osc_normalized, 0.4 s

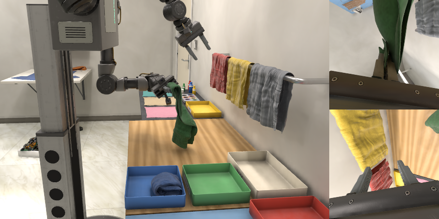R 509 43 447, 58 23 -78, -78 -13 -61, 60. L 383 -47 301, 32 -95 5, 78 29 56, 4. Base. Camera 362 -1164 537, -1 96 -28, 100 1 1

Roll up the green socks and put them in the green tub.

[-0.067, -0.028, 0.090, 0.000, 0.000, 0.000, -0.09, 0.000, 0.000, 0.000, 0.000, 0.000, 0.000, 0.94, 0.000, 0.000, 0.000]
